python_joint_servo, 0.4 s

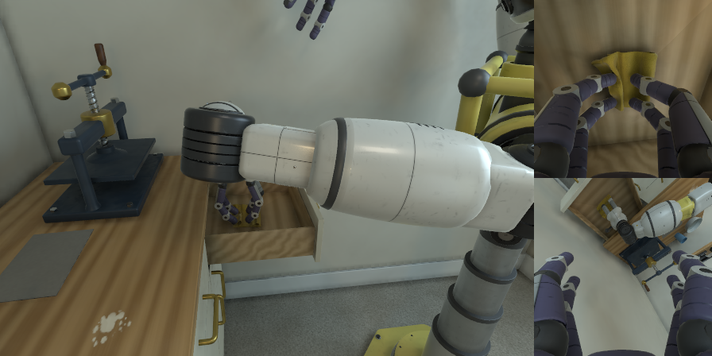R joints 159 10 -123 81 -27 60 136, 654 87 1360, 39 42 -82, -20 91 36, 202, tips 29 -117 235, 29 116 235, -29 116 235, -29 -116 235. L joints 100 34 -110 88 -78 75 -90, 756 263 706, -4 -4 -100, -77 -63 6, 27, tips 29 27 234, 29 -26 234, -29 -27 235, -29 27 234. Torso joints 482. Camera 82 948 1350, 56 -69 -46, -78 -62 -1
right.servo_j([2.770, 0.177, -2.138, 1.412, -0.478, 1.053, 2.379])
right.gripper.move(0.202)
right.move_thumb(0.029, -0.117, 0.235)
right.move_index(0.029, 0.116, 0.235)
right.move_middle(-0.029, 0.116, 0.235)
right.move_ring(-0.029, -0.116, 0.235)
left.servo_j([1.739, 0.596, -1.928, 1.542, -1.363, 1.306, -1.568])
left.gripper.move(0.027)
left.move_thumb(0.029, 0.027, 0.234)
left.move_index(0.029, -0.026, 0.234)
left.move_middle(-0.029, -0.027, 0.235)
left.move_ring(-0.029, 0.027, 0.234)
torso.move(0.482)

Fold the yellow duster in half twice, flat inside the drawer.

left.servo_j([1.756, 0.583, -1.945, 1.560, -1.415, 1.303, -1.536])
left.gripper.move(0.028)
left.move_thumb(0.029, 0.026, 0.234)
left.move_index(0.029, -0.028, 0.235)
